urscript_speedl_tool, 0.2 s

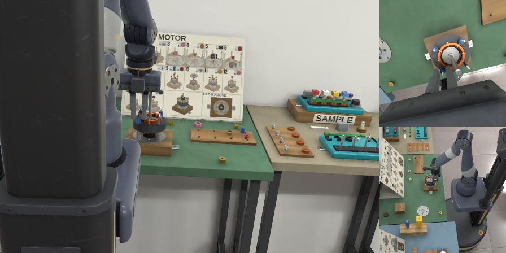R -112 384 982, 0 100 0, 100 0 2, 18. Base. Camera 491, 3 38 92, 100 -7 0

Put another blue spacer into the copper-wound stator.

speedl(in_tool([0.000, 0.014, -0.111, 0.00, 0.00, 0.00]), a=5)
rq_move(214)
set_base([0.000, 0.000, 0.00])
